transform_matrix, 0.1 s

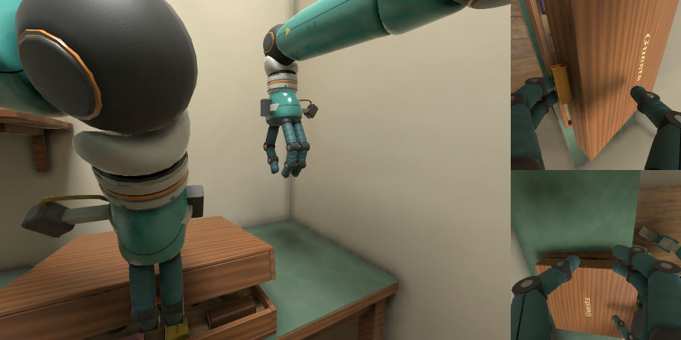R 626 -56 234, 0 -2 -100, -90 -44 0, 40, tips 0 -29 146, 12 28 147, -12 28 147. L 443 110 132, 56 19 -81, 77 26 59, 88, tips 0 53 145, 12 -52 146, -12 -53 146. Base. Head 0 7. Camera 200 0 280, 99 0 -12, 0 -100 0
right matrix: 0.443 -0.897 0.003 0.626 -0.897 -0.443 -0.016 -0.056 0.016 0.004 -1.000 0.234; gripper: 0.040; thumb: 0.000 -0.029 0.146; index: 0.012 0.028 0.147; middle: -0.012 0.028 0.147
left matrix: -0.319 0.765 0.560 0.443 0.948 0.259 0.186 0.110 -0.003 0.590 -0.808 0.132; gripper: 0.088; thumb: 0.000 0.053 0.145; index: 0.012 -0.052 0.146; middle: -0.012 -0.053 0.146
base: 0.000 0.000 0.000
head: -0.001 0.119

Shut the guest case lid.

right thumb: 0.000 -0.028 0.146; index: 0.012 0.028 0.146; middle: -0.012 0.027 0.146
left matrix: -0.318 0.766 0.559 0.442 0.948 0.258 0.185 0.110 -0.003 0.589 -0.808 0.126; gripper: 0.087; index: 0.012 -0.050 0.147; middle: -0.012 -0.052 0.146
head: -0.002 0.120
